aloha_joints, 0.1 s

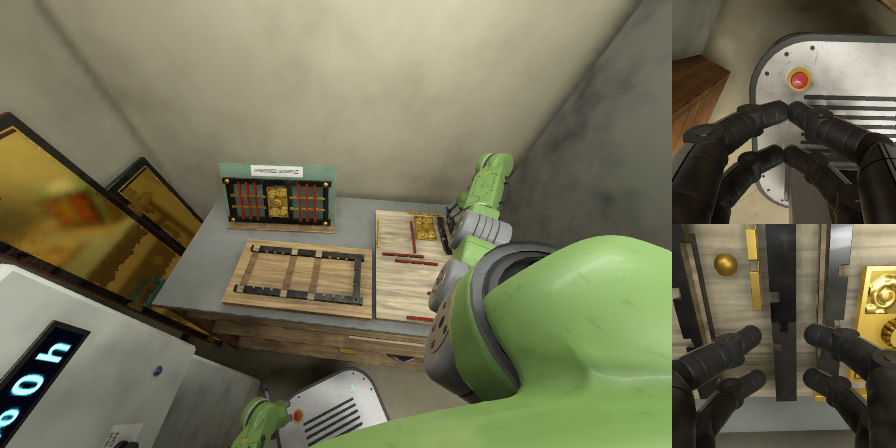R joints 53 46 24 26 141 117 26, 438 -678 842, 0 0 -100, 48 88 0, 29, tips 18 -23 147, 18 22 147, -18 22 147, -18 -22 147. L joints -27 -39 15 80 18 -65 135, 158 157 492, 0 0 -100, 0 -100 0, 0, tips 18 9 146, 18 -4 146, -18 -7 146, -18 6 146. Torso joints 659. Base. Head -22 50. Camera 102 -31 1501, 59 -24 -77, -38 -92 0
[-0.475, -0.685, 0.258, 1.393, 0.308, -1.133, 2.354, 0.00, 0.018, 0.009, 0.146, 0.018, -0.004, 0.146, -0.018, -0.007, 0.146, -0.018, 0.006, 0.146, 0.932, 0.802, 0.414, 0.447, 2.457, 2.046, 0.457, 0.23, 0.018, -0.023, 0.147, 0.018, 0.022, 0.147, -0.018, 0.022, 0.147, -0.018, -0.022, 0.147, 0.659, 0.000, 0.000, 0.000, -0.391, 0.879]

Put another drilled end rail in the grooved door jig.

[-0.476, -0.685, 0.258, 1.393, 0.308, -1.133, 2.354, 0.00, 0.018, 0.006, 0.145, 0.018, -0.001, 0.145, -0.018, -0.003, 0.144, -0.018, 0.003, 0.144, 0.932, 0.803, 0.404, 0.449, 2.464, 2.034, 0.463, 0.24, 0.018, -0.023, 0.147, 0.018, 0.023, 0.147, -0.018, 0.022, 0.147, -0.018, -0.022, 0.147, 0.659, 0.000, 0.000, 0.000, -0.391, 0.879]
